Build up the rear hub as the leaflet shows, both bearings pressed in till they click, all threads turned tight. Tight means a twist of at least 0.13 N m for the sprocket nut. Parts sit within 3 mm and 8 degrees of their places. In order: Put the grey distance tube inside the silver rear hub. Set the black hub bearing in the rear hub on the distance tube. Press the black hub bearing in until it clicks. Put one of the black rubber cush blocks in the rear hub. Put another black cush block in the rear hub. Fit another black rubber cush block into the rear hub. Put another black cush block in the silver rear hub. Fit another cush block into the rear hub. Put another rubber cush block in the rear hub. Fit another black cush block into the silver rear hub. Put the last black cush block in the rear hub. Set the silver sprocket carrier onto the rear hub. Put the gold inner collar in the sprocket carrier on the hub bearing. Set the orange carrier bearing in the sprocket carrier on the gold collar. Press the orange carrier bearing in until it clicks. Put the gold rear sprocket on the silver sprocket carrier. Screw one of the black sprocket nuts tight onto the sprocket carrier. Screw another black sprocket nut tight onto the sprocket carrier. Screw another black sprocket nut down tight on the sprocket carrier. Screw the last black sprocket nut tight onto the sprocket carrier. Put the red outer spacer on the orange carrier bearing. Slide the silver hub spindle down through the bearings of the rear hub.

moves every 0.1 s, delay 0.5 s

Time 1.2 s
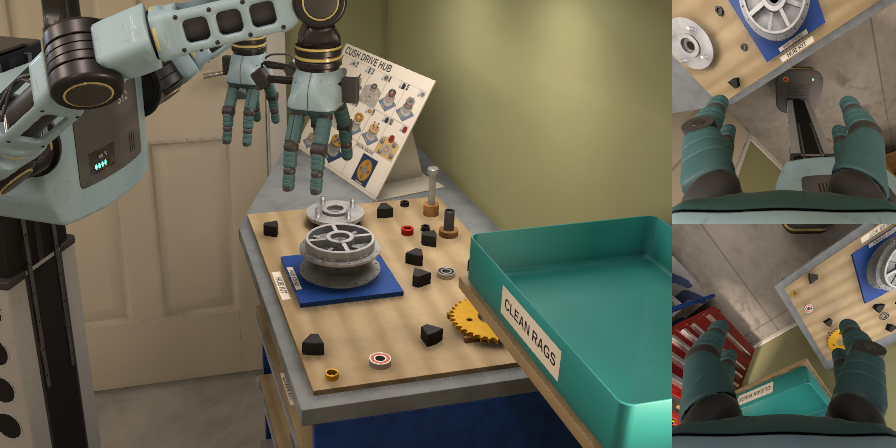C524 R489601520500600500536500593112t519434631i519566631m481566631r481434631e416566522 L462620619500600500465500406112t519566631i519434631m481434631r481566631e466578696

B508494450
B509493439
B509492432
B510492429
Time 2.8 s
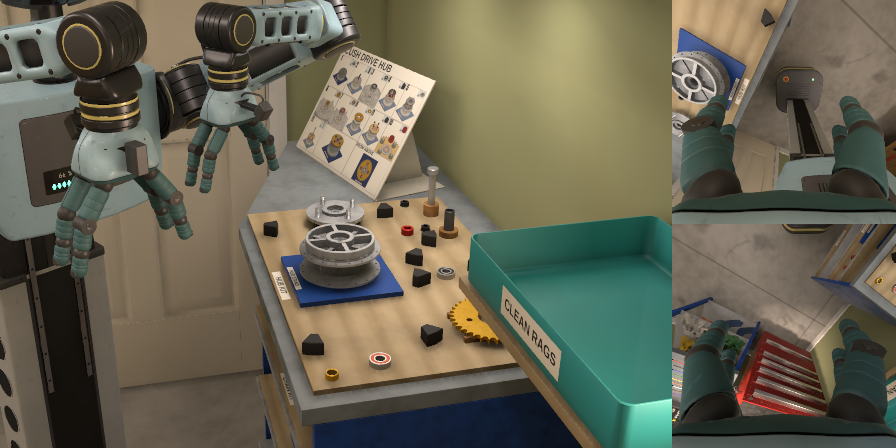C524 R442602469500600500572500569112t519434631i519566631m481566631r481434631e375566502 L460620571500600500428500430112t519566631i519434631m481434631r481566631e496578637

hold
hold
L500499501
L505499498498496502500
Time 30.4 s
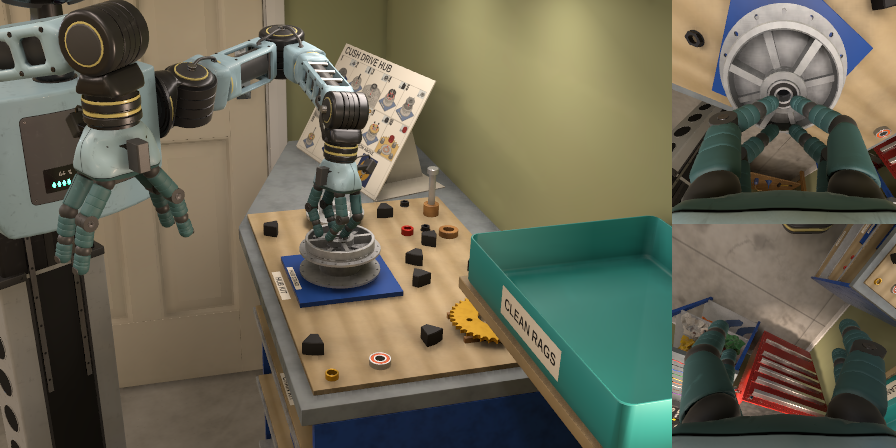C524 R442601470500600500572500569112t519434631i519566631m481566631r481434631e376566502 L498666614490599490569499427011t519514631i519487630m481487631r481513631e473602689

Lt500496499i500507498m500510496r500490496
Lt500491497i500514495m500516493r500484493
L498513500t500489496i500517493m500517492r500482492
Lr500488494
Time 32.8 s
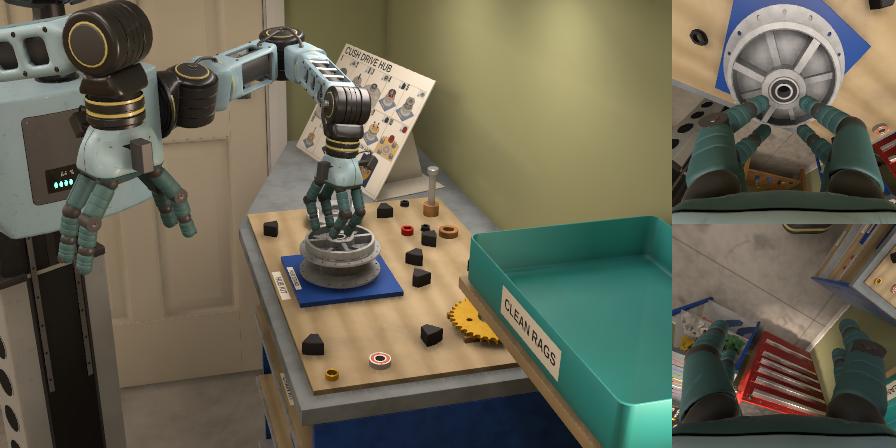C524 R442601470500600500572500569112t519434631i519566631m481566631r481434631e376566502 L498662614489599489569500427039t518528632i519473631m481473631r481527631e473603689

L539511438498503500500
L539512438498503500500
L539513438e529514432
L539514439499502500500
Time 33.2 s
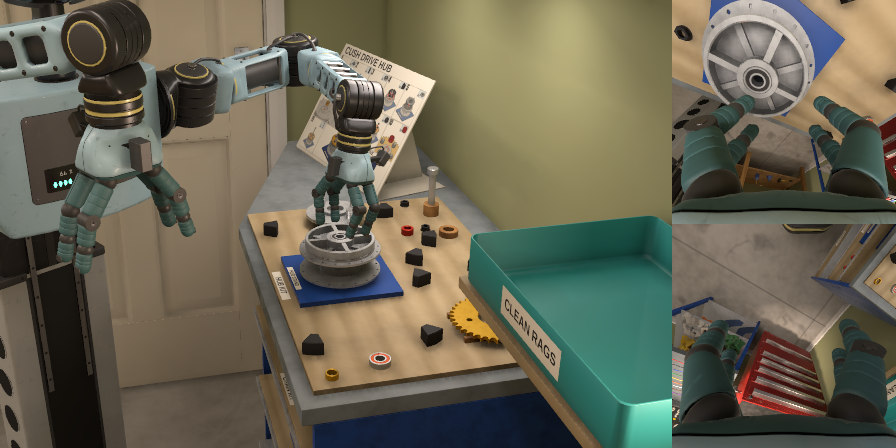C524 R442601470500600500572500569112t519434631i519566631m481566631r481434631e376566502 L506658603487599489567501426061t518539631i519461631m481462631r481538631e486606677

L538514440499502500500
L535517446499502499500
L529521454498502499500
L519527470
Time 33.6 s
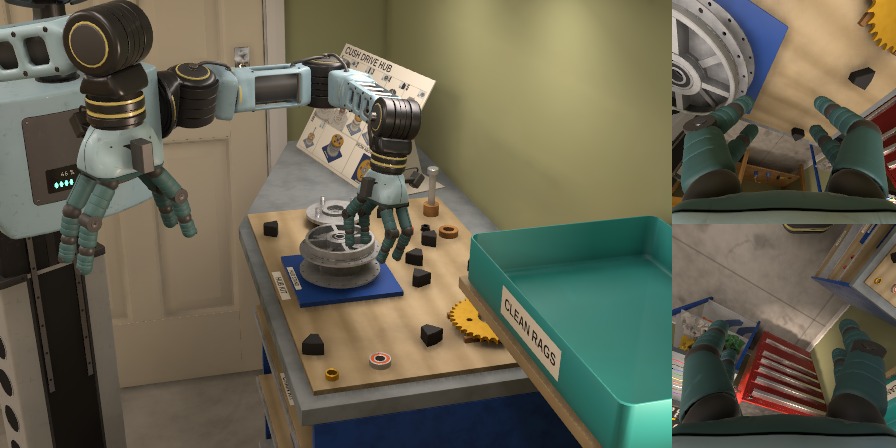C524 R442601470500600500572500569112t519434631i519566631m481566631r481434631e375566502 L520662581484598488565501424062t518539631i519461631m481462631r481539631e498612658

L510530484
L504528494
L501523499
L500515500
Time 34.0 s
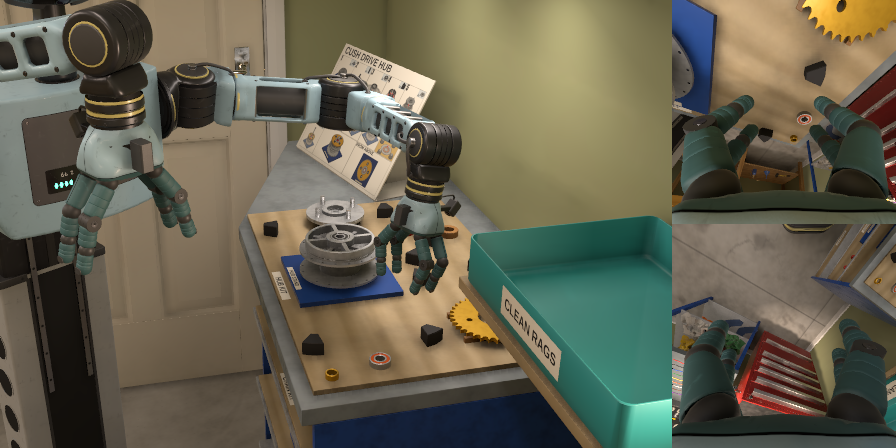C524 R442602470500600500572500569112t519434631i519566631m481566631r481434631e375566502 L531667565483598488563502423062t518539631i519461631m481462631r481539631e502615637

L499509500
hold
hold
L499500501
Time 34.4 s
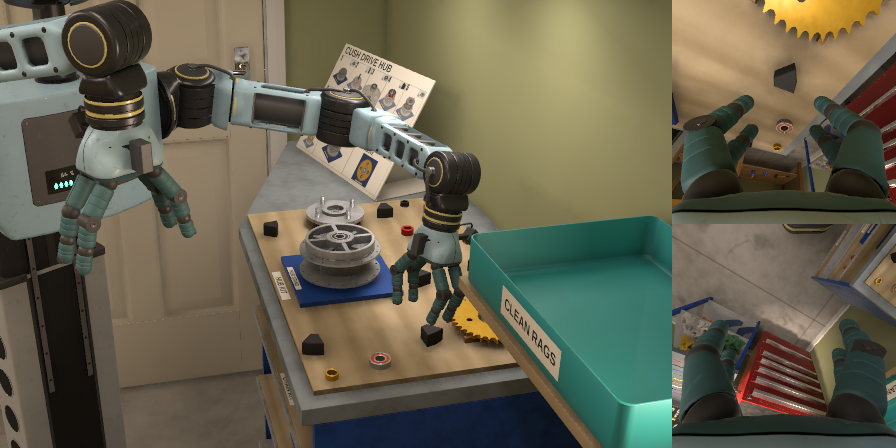C524 R442601470500600500572500569112t519434631i519566631m481566631r481434631e375566502 L535675559483598487562500422062t518539631i519461631m481462631r481539631e502619631

hold
hold
hold
L499505501t500494500i500506500m500506500r500494500
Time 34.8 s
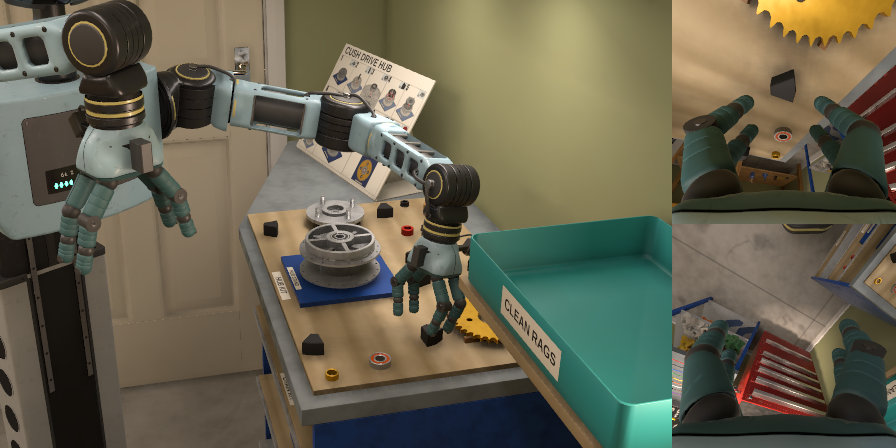C524 R442601470500600500572500569112t519434631i519566631m481566631r481434631e375566502 L535679559484598487563500422062t518539631i519461631m481462631r481539631e502619631

L499511502t500488500i500512500m500512500r500488500
L499516502i500512500m500512500r500488500
L499516502t500488500i500512500m500512500r500488500
L499512501t500487500i500512500m500512500r500488500
Lt500494500i500507500m500506500r500494500
Lt500495498i500508498m500507498r500493498
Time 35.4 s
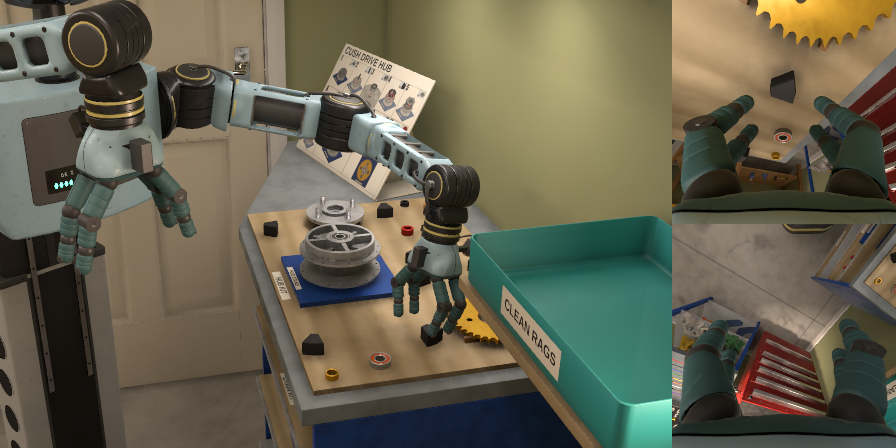C524 R442601470500600500572500569112t519434631i519566631m481566631r481434631e375566502 L535679559484598487563500422057t518536631i519463631m481464631r481537631e502620631

Lt500493497i500513496m500512496r500489496
Lt500489496i500518494m500516494r500484494
Li500516494
Lt500489496i500517494
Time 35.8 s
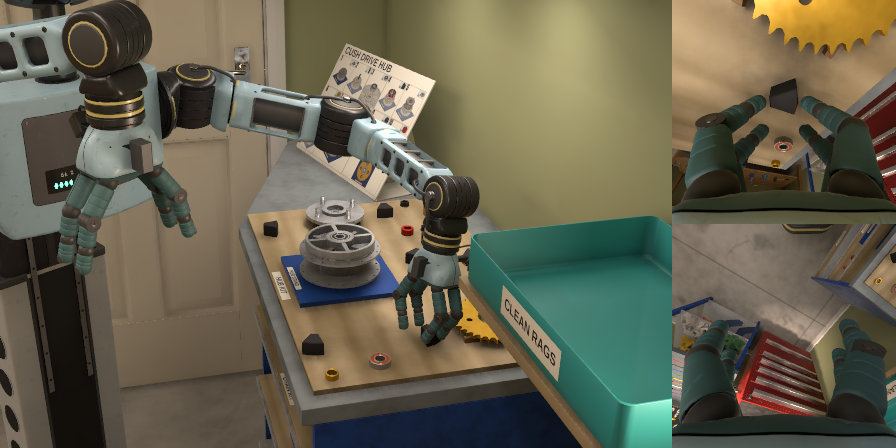C524 R442601470500600500572500569112t519434631i519566631m481566631r481434631e375566502 L535684560484598487563500422028t518521632i519477631m481478631r481522631e501621631

Lm500503499r500496499
Lr500498500
hold
hold
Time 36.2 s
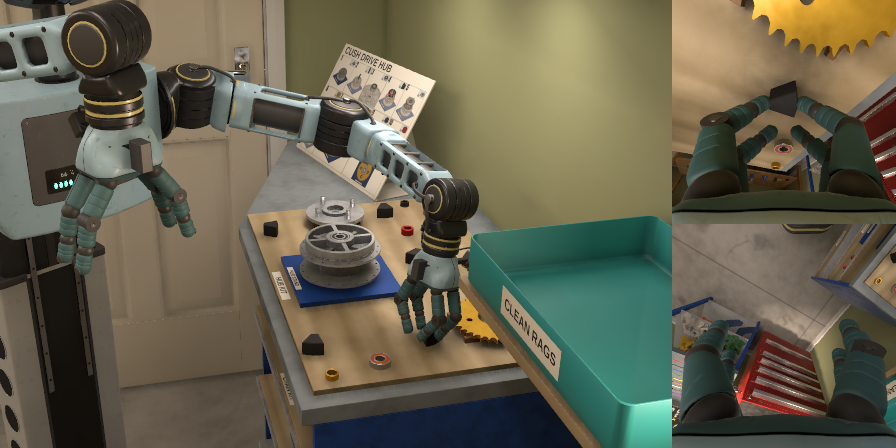C524 R442601470500600500572500569112t519434631i519566631m481566631r481434631e375566502 L535684560484598487563500422024t518520630i519479631m481490627r481510627e501622631

L498491501
L496483505
L487472518500501500500
L477466533
L469463546500502500500
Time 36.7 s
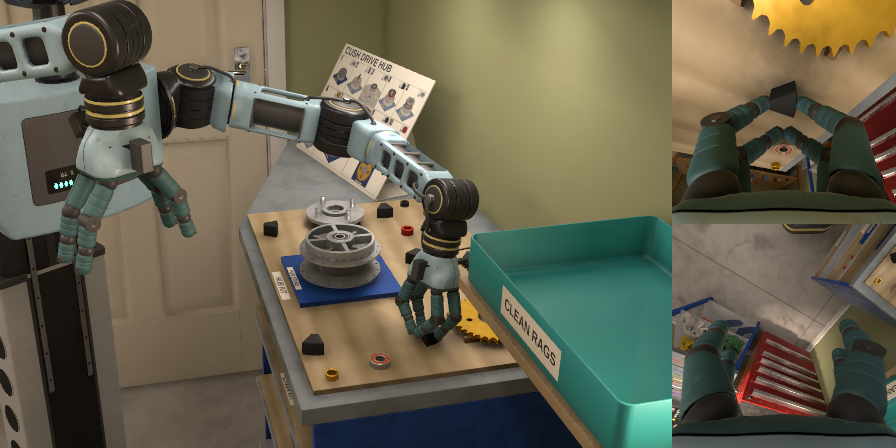C524 R442601470500600500572500569112t519434631i519566631m481566631r481434631e375566502 L535685560484598487563500422023t518519630i519480631m481493626r481507627e501622631

L464462553
L461463557
L460464557501502501500
L459464558501502501500
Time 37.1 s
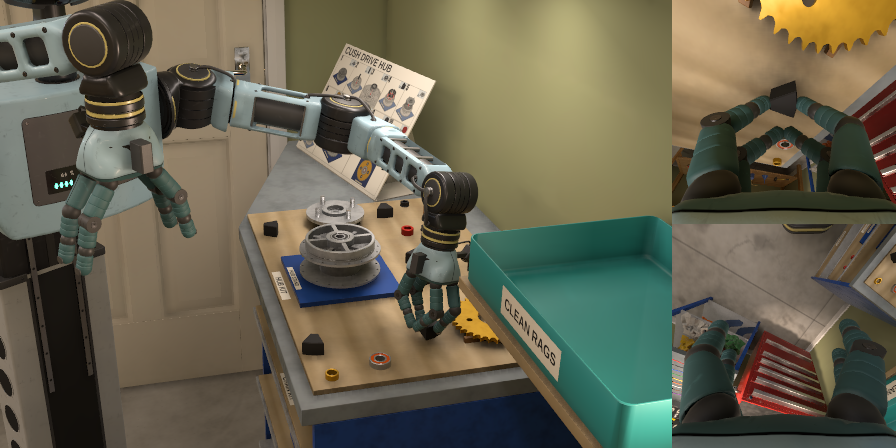C524 R442602470500600500572500569112t519434631i519566631m481566631r481434631e375566502 L534680562484598487562500422023t518519630i519480631m481493626r481507627e502619637

L459464558
L460465557501502501500
L462470554501502501500
L469482544
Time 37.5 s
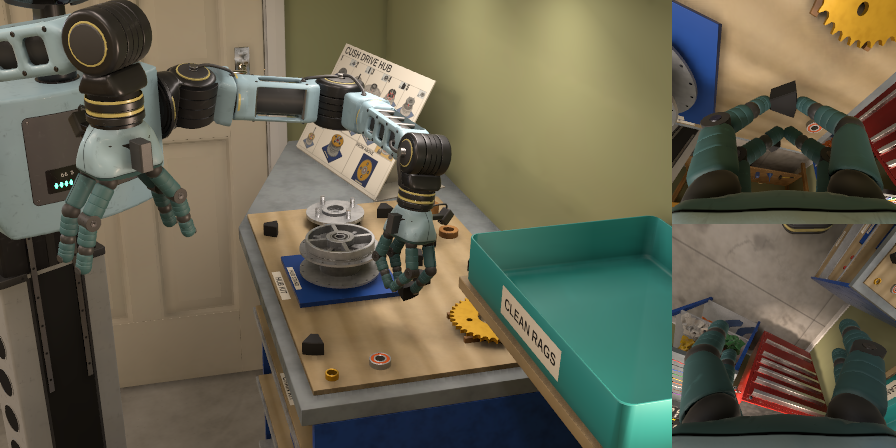C524 R442601470500600500572500569112t519434631i519566631m481566631r481434631e375566502 L522667580485598487561499421023t518519630i519480631m481493626r481507627e498614658

L477496531
L486508518
L493514509
L496512504500501501500
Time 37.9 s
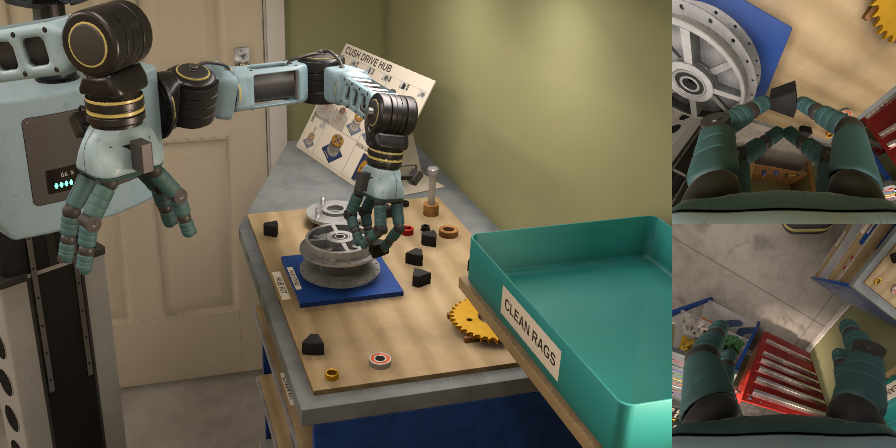C524 R442601470500600500572500569112t519434631i519566631m481566631r481434631e375566502 L511657596485598487560499420023t518519630i519480631m481493626r481507627e488607675

L498508502
hold
hold
hold
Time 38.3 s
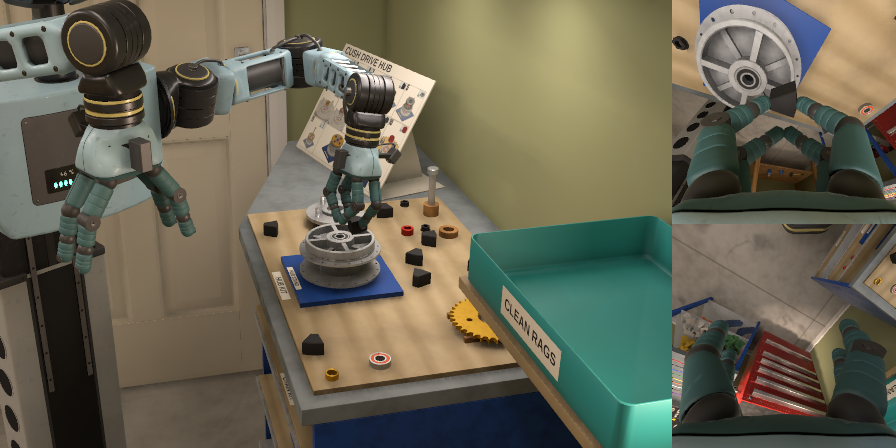C524 R442601470500600500572500569112t519434631i519566631m481566631r481434631e376566502 L505656606484598488559499419023t518519630i519480631m481493626r481507627e481604682

hold
hold
hold
hold
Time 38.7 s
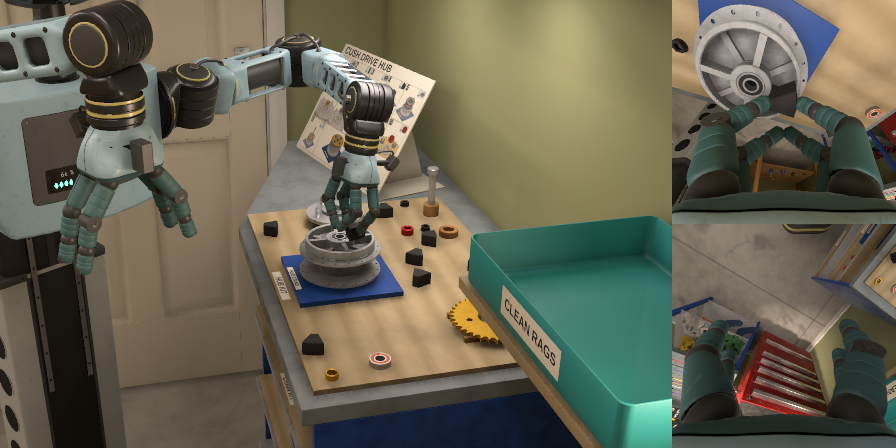C524 R442601470500600500572500569112t519434631i519566631m481566631r481434631e376566502 L504659606483598488558500419023t518519630i519480631m481493626r481507627e481604682

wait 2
L499504500500498500500t501490497i500517494
L500508500500496500500
L500512500
L500513500
L498512500500501499500
L497510500500503499500
L497506500
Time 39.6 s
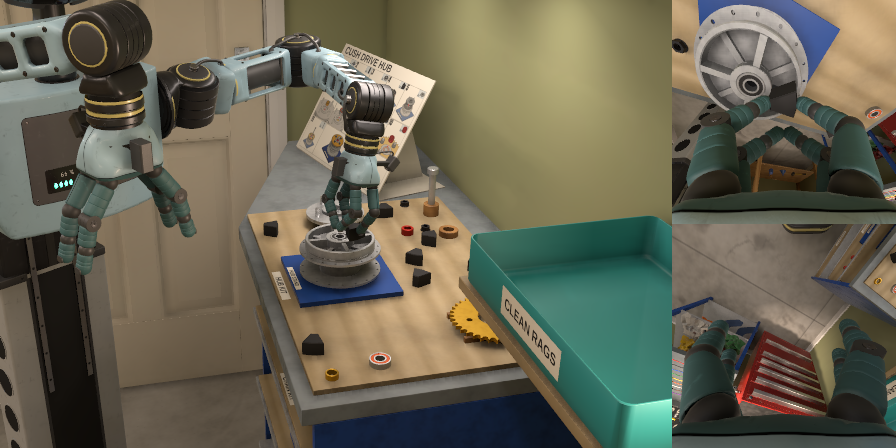C524 R442601470500600500572500569112t519434631i519566631m481566631r481434631e376566502 L505660606483598488559500419023t519519630i519480631m481493626r481507627e481604682

L498503499500502500500
hold
hold
hold
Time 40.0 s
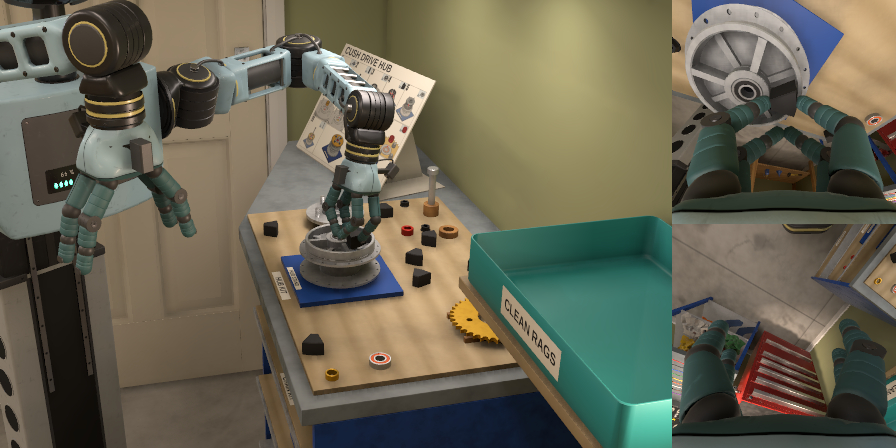C524 R442601470500600500572500569112t519434631i519566631m481566631r481434631e376566502 L505664606483598487561500421023t519519630i519480631m481493626r481507627e481604682

L498498500t500493498i500513495
L498497500t500498500i500504499m500501500r500499500
L498493501t500501500i500499500m500499500r500501500
L498488499500501500500t500503500i500497500m500497500r500503500
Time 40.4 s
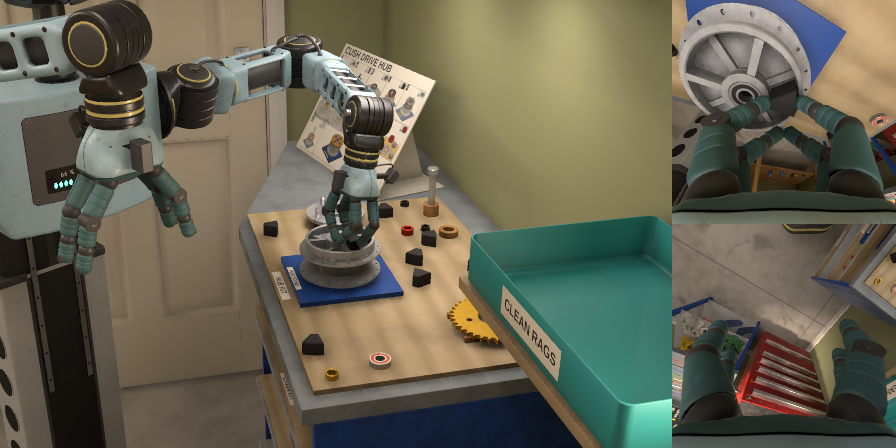C524 R442601470500600500572500569112t519434631i519566631m481566631r481434631e376566502 L505665606483598488559500419023t519519630i519480631m481493626r481507627e482605682

L496481492500504500500t500505500i500495500m500495501r500505501
L492476481500507500500t500518500i500483500m500477503r500523503
L486483465500514500500t500518500i500483500m500473504r500527504
L481494450500519500500t500512500i500488500m500476503r500524503
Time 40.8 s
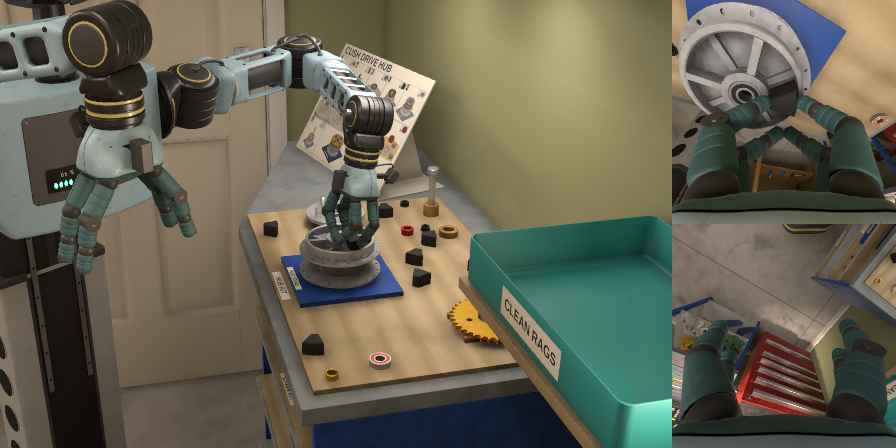C524 R442601470500600500572500569112t519434631i519566631m481566631r481434631e376566502 L504664606483598488559500419026t519521631i519478631m481493627r481507627e481605682

L477505440500523500500m500485501r500515501e540518445
L475510435500525500500
L474512434500526500500m500496500r500504500
L474513434500526499500
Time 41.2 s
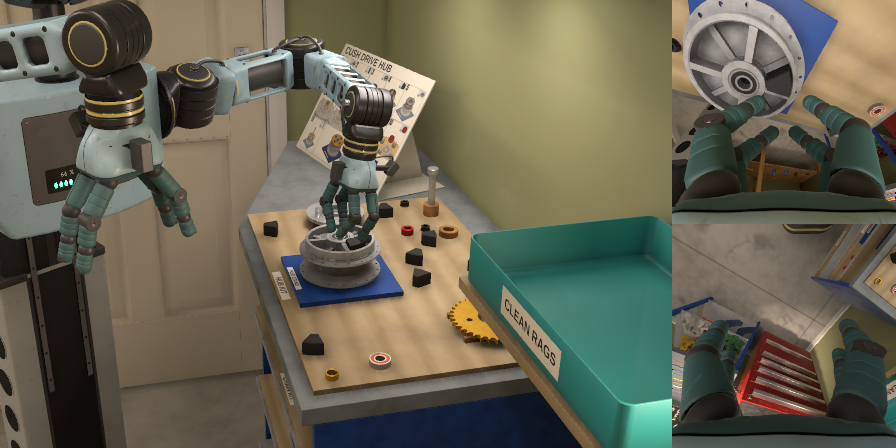C524 R442601470500600500572500569112t519434631i519566631m481566631r481434631e376566502 L503659601482598489553500415052t519535631i519466631m481477630r481523630e485606679

L474514435499525499500
L475516437499524500500
L478520444499522500500
L482524453499518500500
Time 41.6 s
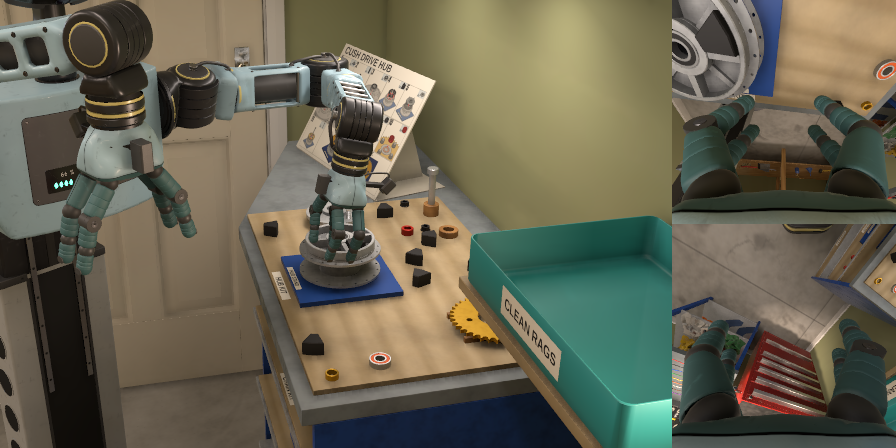C524 R442602470500600500572500569112t519434631i519566631m481566631r481434631e375566502 L496661582480598495530501405061t519539631i519462631m481462631r481538631e496612661

L488527469499512499500
L493529484
L497527494
L498523499499501500500
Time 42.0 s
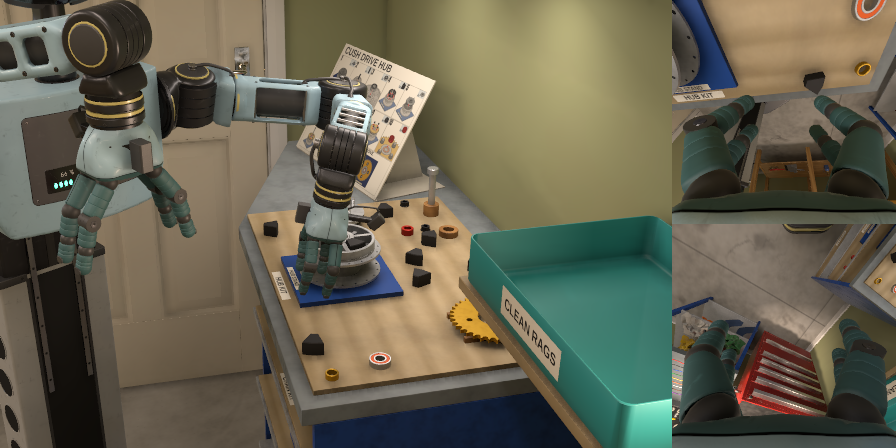C524 R442602470500600500572500569112t519434631i519566631m481566631r481434631e375566502 L489666563479598500504501400061t519539631i519462631m481462631r481538631e502617639

L499515500
hold
hold
hold
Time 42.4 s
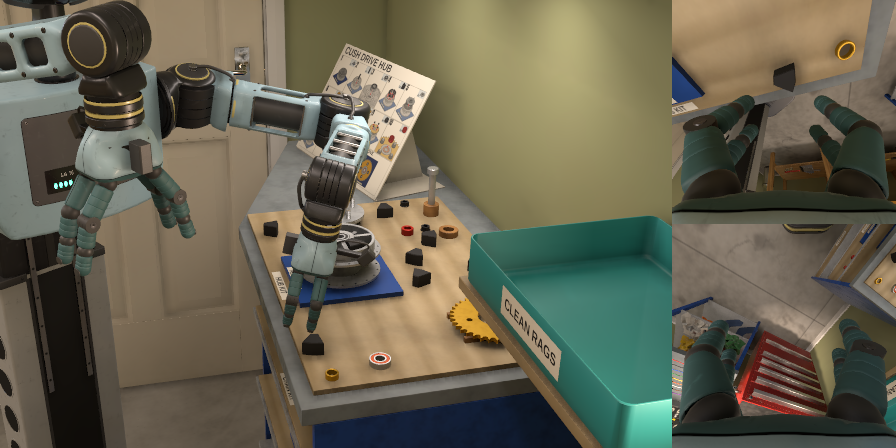C524 R442602470500600500572500569112t519434631i519566631m481566631r481434631e375566502 L486674555479598502493501400061t519539631i519462631m481461631r481538631e502621630

L499500501
hold
hold
hold
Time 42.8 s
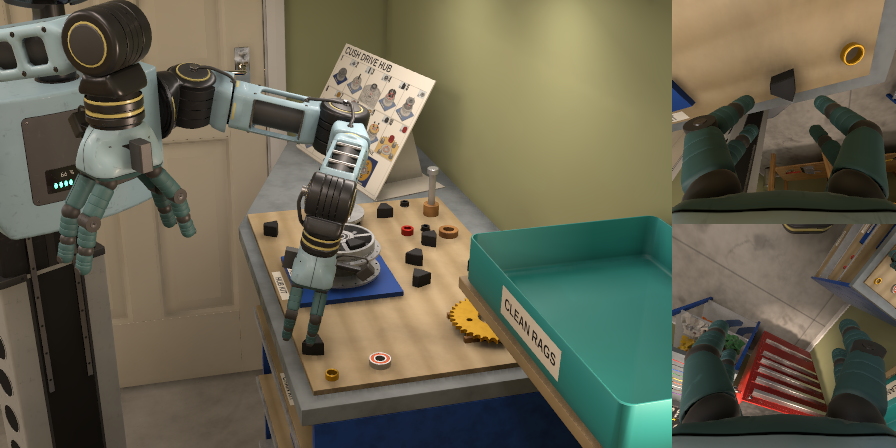C524 R442602470500600500572500569112t519434631i519566631m481566631r481434631e375566502 L486678555479598502493500400061t519539631i519462631m481461631r481538631e501622630

L500506501t499494500i500506500m500506500r500494500
L501512502t499488500i500512500m500512500r500488500
L501516502t500488500i500512500m500512500r500488500
L501517502t500488500i500512500m500512500r500488500
L500512501t500488500i500512500m500512500r500488500
L499507501t500492500i500509500m500509500r500492500
Lt500497499i500506499m500506499r500494499
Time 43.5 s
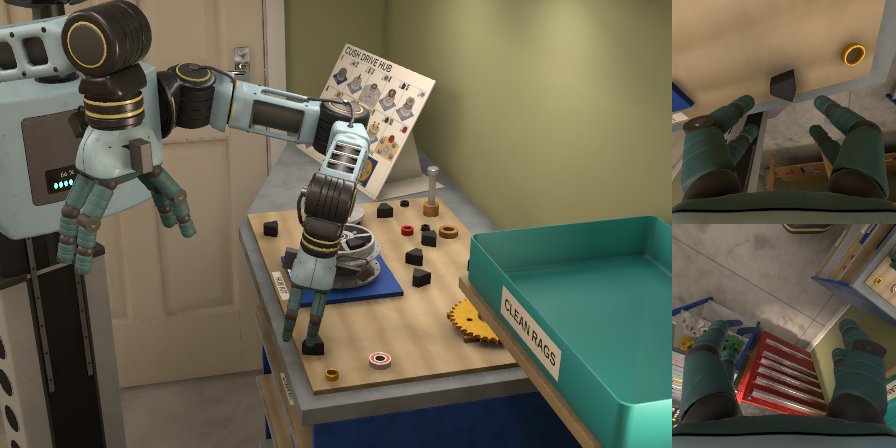C524 R442601470500600500572500569112t519434631i519566631m481566631r481434631e375566502 L486679555479598502493500400056t519536631i519464631m481464631r481536631e501623631

Lt500494498i500511496m500509497r500490497
Lt500490497i500517494m500513495r500486495
Li500516494
Lt500488496i500517494m500509496r500491496
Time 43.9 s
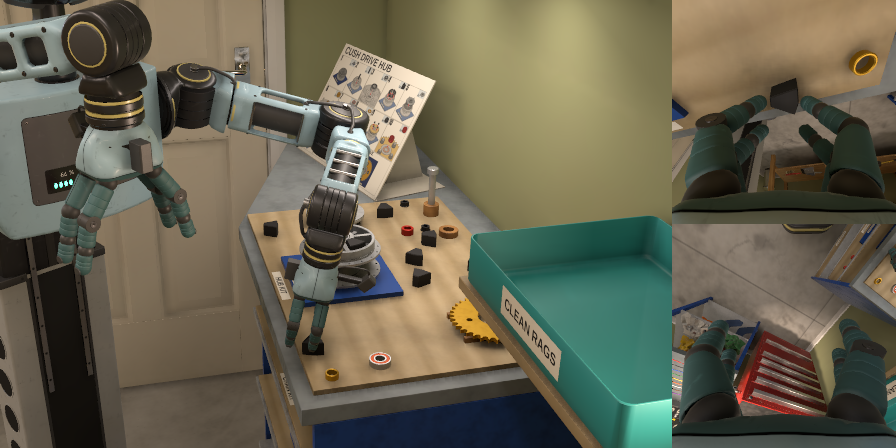C524 R442601470500600500572500569112t519434631i519566631m481566631r481434631e375566502 L487684555479598502493500400027t518521631i519477631m481478631r481522631e501624631

Lm500505498r500495498
hold
Lm500502500
hold
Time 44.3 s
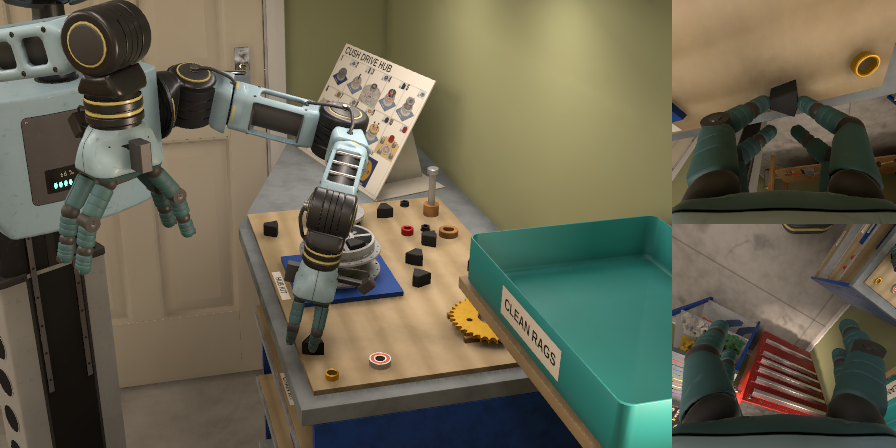C524 R442601470500600500572500569112t519434631i519566631m481566631r481434631e375566502 L487684555479598502493500400024t518520631i519479631m481489628r481511628e501624631

hold
L499492501
L500484505
L503473519500501500500
L506466536500502500500e502482534
L508463552500503500500e500476547
L509463561500503500500e495477558
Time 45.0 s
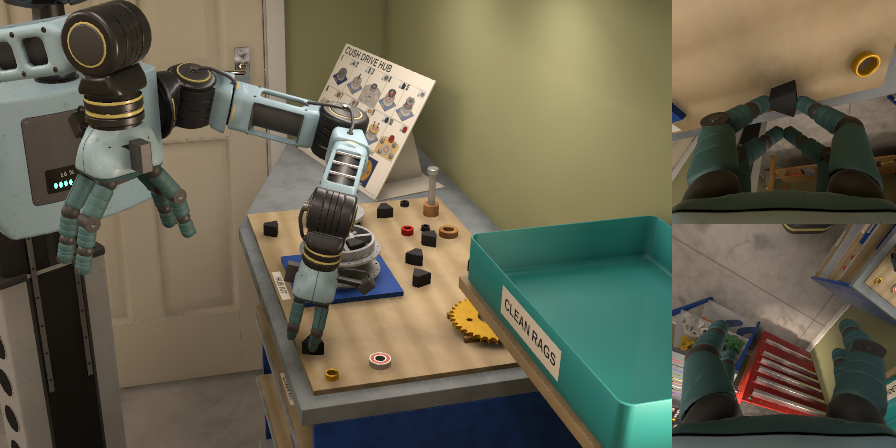C524 R442602470500600500572500569112t519434631i519566631m481566631r481434631e375566502 L487684555479598502493500400023t518519630i519480631m481493627r481507626e501624631

L510463565500503500500e490477559
L510463566501503500500
L510463567501504501500
L510464567501504501500
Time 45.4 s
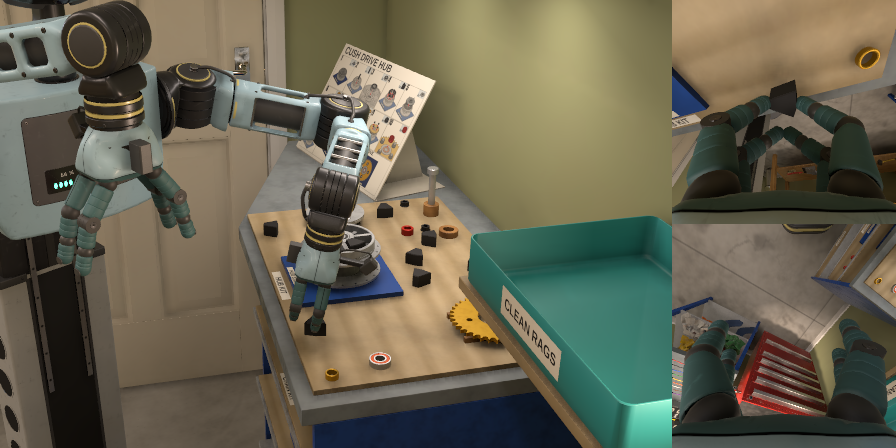C524 R442602470500600500572500569112t519434631i519566631m481566631r481434631e375566502 L489674566480598502491500400023t518519630i519480631m481493627r481507626e501620640

L510466565
L509470561501503500500
L507483549
L504497534501502500500
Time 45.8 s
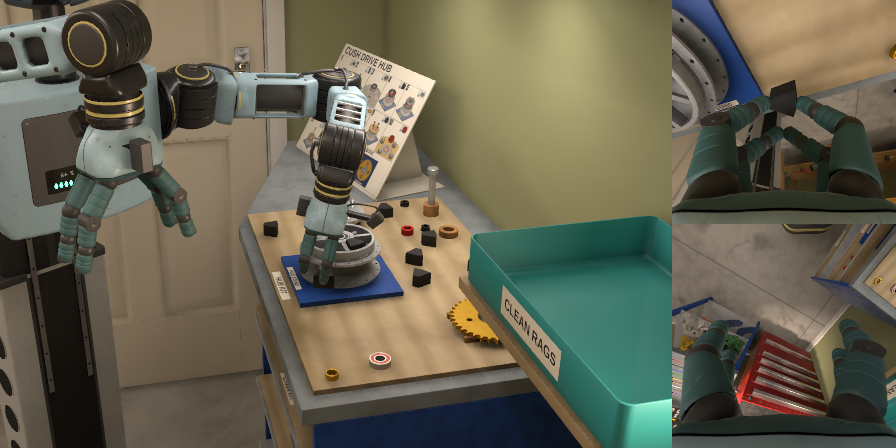C524 R442601470500600500572500569112t519434631i519566631m481566631r481434631e376567502 L492664584480598502488499401023t518519630i519480631m481493627r481507626e497613659

L502508520
L501513510
L500512504
hold
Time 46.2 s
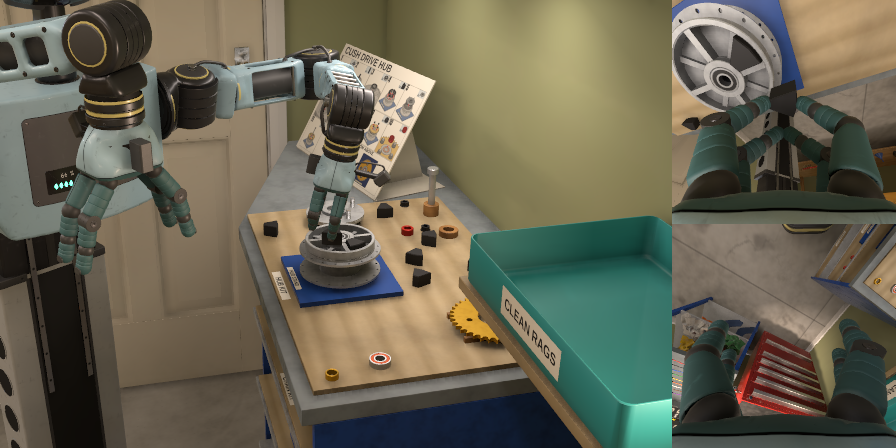C524 R442601470500600500572500569112t519434631i519566631m481566631r481434631e376567502 L495655602480598502485499401023t518519630i519480631m481493627r481507626e488607675

hold
hold
L498500500
hold
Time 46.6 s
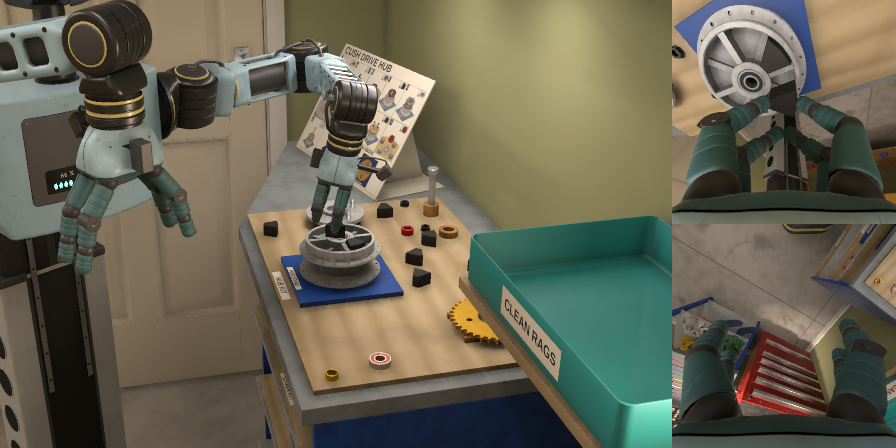C524 R442602470500600500572500569112t519434631i519566631m481566631r481434631e376567502 L496658607479598503484500401023t518519630i519480631m481493627r481507626e485607679

hold
L498504500500502500500
L498509500
L498513500500502500500
L498513500
L499512500500499500500
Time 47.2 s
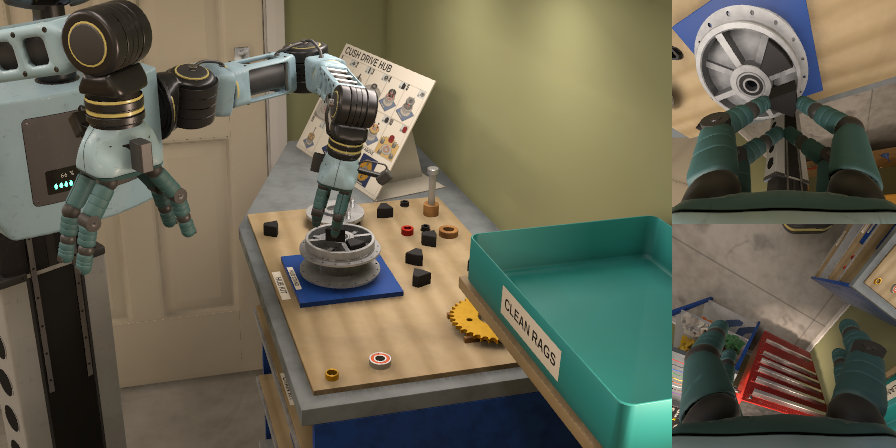C524 R442601470500600500572500569112t519434631i519566631m481566631r481434631e376567502 L496659607480598503484500401023t518519630i519480631m481493627r481507626e485607679

L500510500500497500500
hold
hold
hold
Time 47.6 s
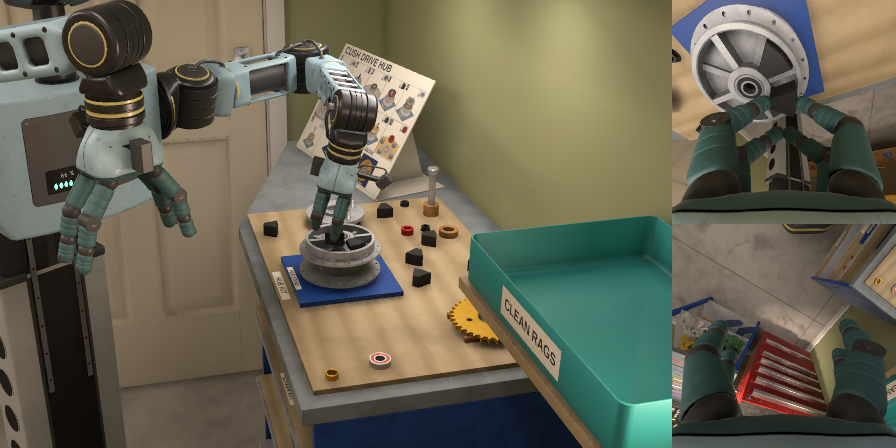C524 R442601470500600500572500569112t519434631i519566631m481566631r481434631e376567502 L496662607479598504483500402023t518519630i519480631m481493627r481507626e485607679

L498500500500499499500
hold
hold
L499499500500500500500
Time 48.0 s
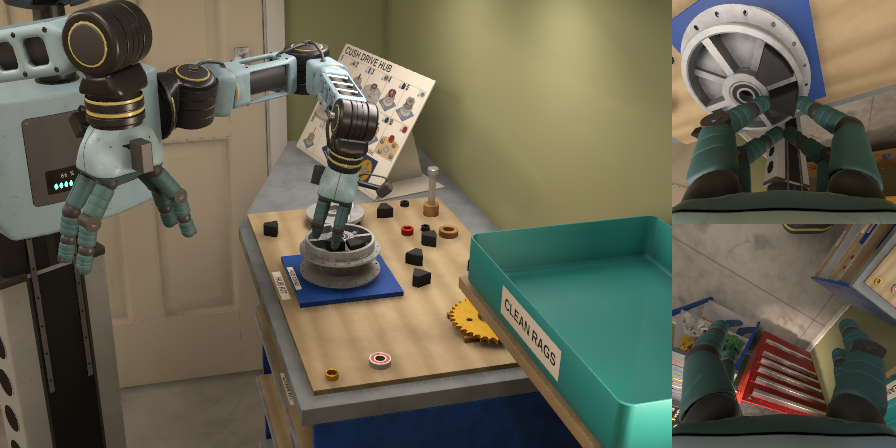C524 R442601470500600500572500569112t519434631i519566631m481566631r481434631e376567502 L496665607479598503485500401023t518519630i519480631m481493627r481507626e485607679

Lt500492498i500513496r500499499
Lt500497500i500505499m500501500r500499500
L499497500t500501500i500499500m500499500r500501500
L498493500t500503500i500497500m500497500r500503500
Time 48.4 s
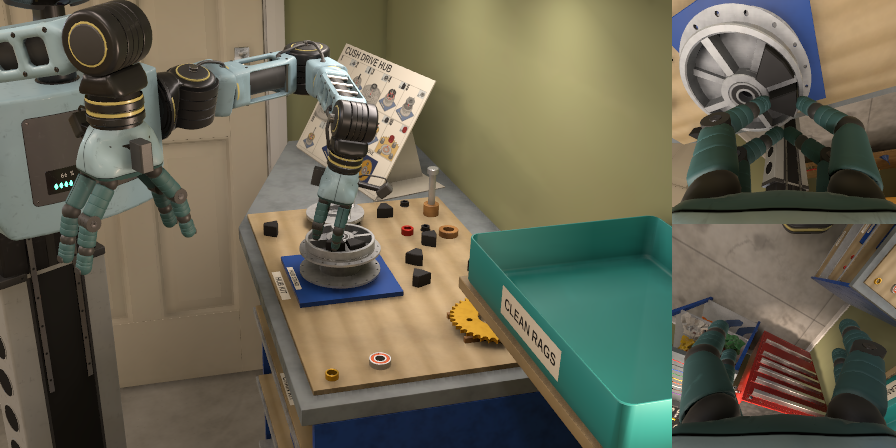C524 R442601470500600500572500569112t519434631i519566631m481566631r481434631e376567502 L496665607480598503486500401023t518519630i519480631m481493627r481507626e485607679

L500489500t500505499i500495499m500494500r500505500
L511486502500504503500t500518499i500483499m500477503r500523503
L526485504501509505500t500518500i500483500m500473504r500527504
L545489507502514509500t500512500i500488500m500476503r500524503
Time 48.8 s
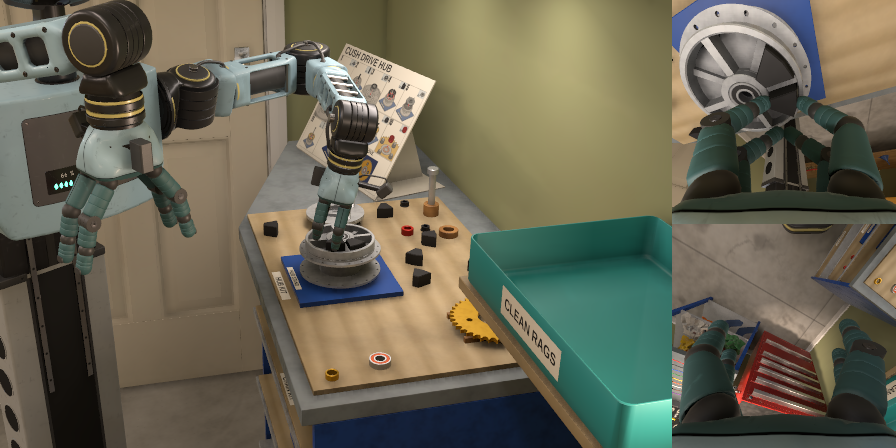C524 R442601470500600500572500569112t519434631i519566631m481566631r481434631e376567502 L496665607479598503485500401026t518520631i519478631m481493627r481507627e485607679

L559495509503519512500t500504501r500515502
L568499510505521513500m500493501
L570503510505522513500
L566509510506521512500m500498500r500502500e528510445
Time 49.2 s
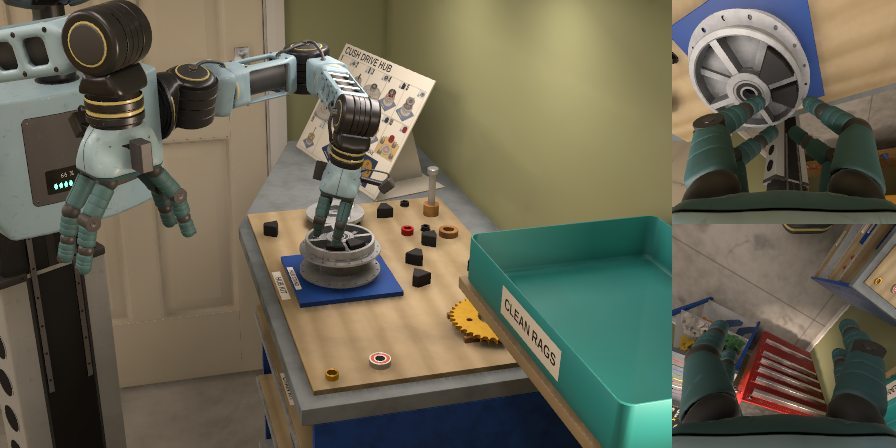C524 R442601470500600500572500569112t519434631i519566631m481566631r481434631e376567502 L499661608477597504482500402052t518535630i519466631m481476629r481523629e486607678

L557515509506519510500m500499500
L541523507505514506500
L525529505503509503500
L512532503502505501500
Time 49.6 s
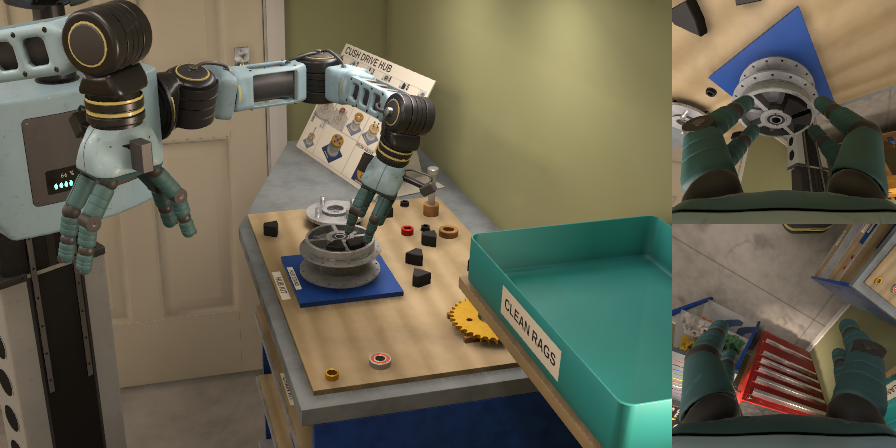C524 R443602470500600500572500569112t519434631i519566631m481566631r481434631e376567502 L519660611466593513463500407061t518539631i519461631m481462631r481537631e494611666

L504531502
L500526501
L499521500
L499513500
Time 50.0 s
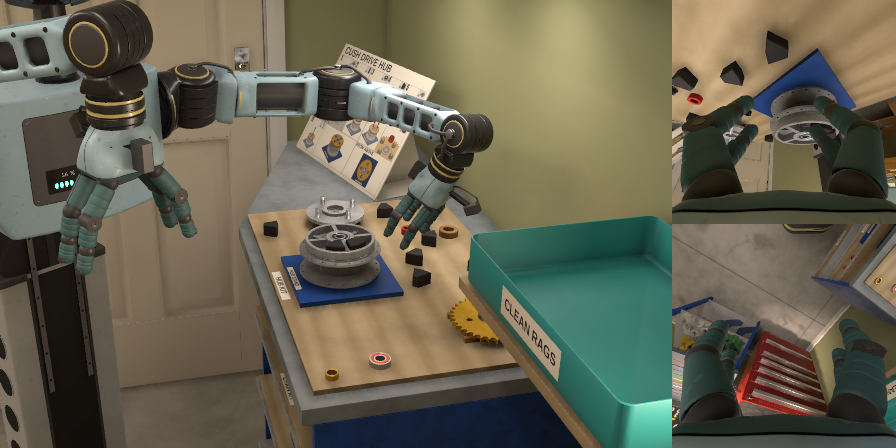C524 R442602470500600500572500569112t519434631i519566631m481566631r481434631e375566502 L534666613460588524448499415061t518539631i519461631m481461631r481539631e500614652

L499508500
hold
hold
hold
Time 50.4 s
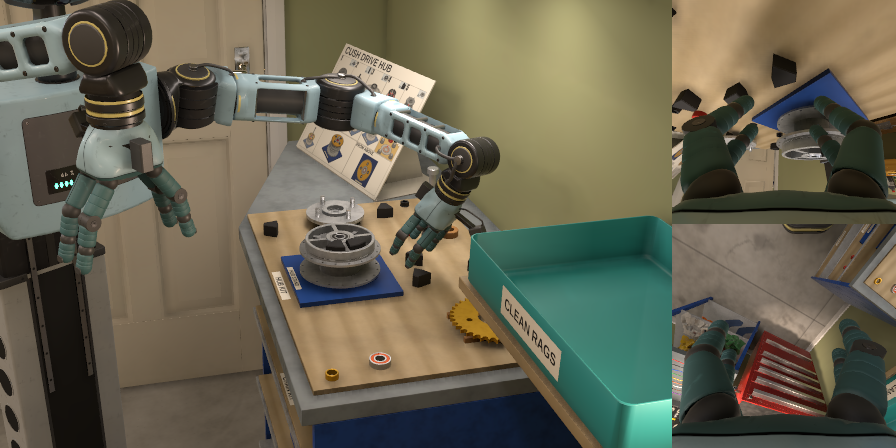C524 R442601470500600500572500569112t519434631i519566631m481566631r481434631e375566502 L535675614460588525446500416061t518539631i519461631m481461631r481539631e500616650

hold
L499505500t500488500i500512501m500512500r500488500
L500511500
L500516500t500488500i500512500m500512500r500488500
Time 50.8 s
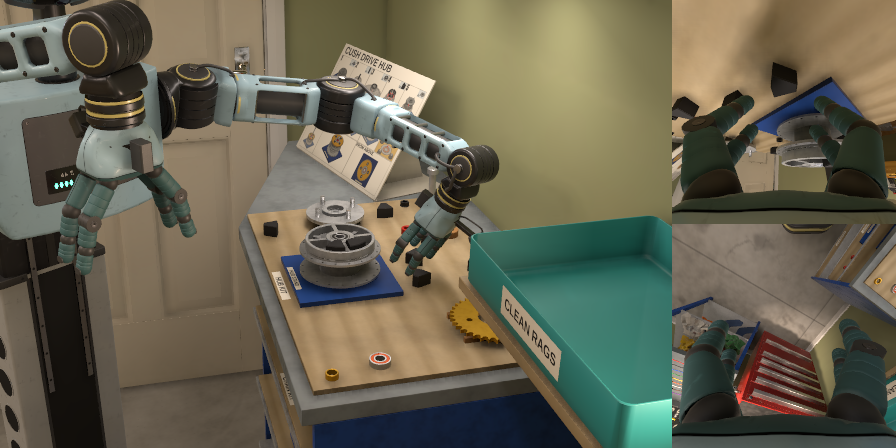C524 R442601470500600500572500569112t519434631i519566631m481566631r481434631e375566502 L535677614460588525446500416061t518539631i519461631m481461631r481539631e500617650

L500516501t500487500i500512500m500512500r500488500
L499512500t500488500i500513500m500512500r500488500
Lt500497499i500505499m500505499r500495499
Lt500495497i500509497m500508497r500492497
L498501501t500492496i500515494m500512495r500488495
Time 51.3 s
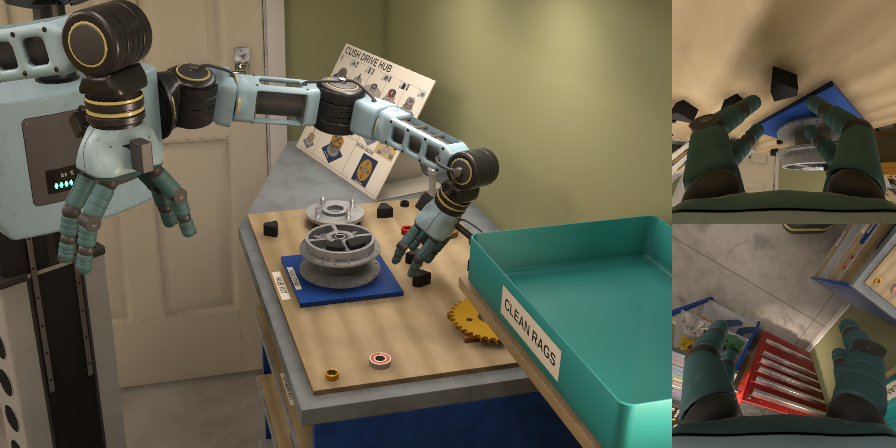C524 R442601470500600500572500569112t519434631i519566631m481566631r481434631e375566502 L536680614460588525446500416040t518528631i519471631m481471631r481529631e500618649

Lt500490496i500516494m500513495r500487495
Lt500489497i500517494m500511496r500490496
Li500516495m500506498r500494498
Lm500502500r500498500
